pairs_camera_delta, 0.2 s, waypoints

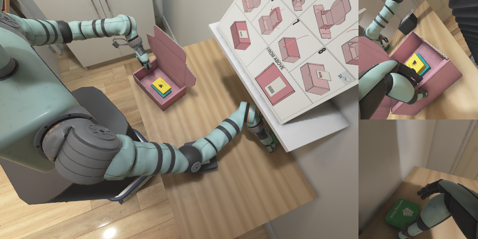R 389 85 753, 56 17 81, 26 89 -37, 76, tips 13 -5 105, 17 84 105, 3 84 105. L -171 -260 874, -1 38 92, -69 -67 27, 4, tips 13 -31 104, 20 -47 105, 3 -48 105. Base. Camera 1506, 1 -39 -92

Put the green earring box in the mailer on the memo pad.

R: position x=+11 y=+1 z=+9 rotation rx=+0.4 ry=-0.6 rz=-1.9 grip=-1 thumb thumb_x=+0 thumb_y=+1 thumb_z=+0 index index_x=+0 index_y=-2 index_z=+0 middle middle_x=+0 middle_y=-1 middle_z=+0 | L: position x=+0 y=+0 z=+0 rotation rx=-0.1 ry=+0.0 rz=+0.0 grip=-4 thumb thumb_x=+3 thumb_y=-28 thumb_z=-14 index index_x=-4 index_y=+19 index_z=-10 middle middle_x=+1 middle_y=+10 middle_z=-5 | base forward=+0 left=+0 turn_left=+0.0
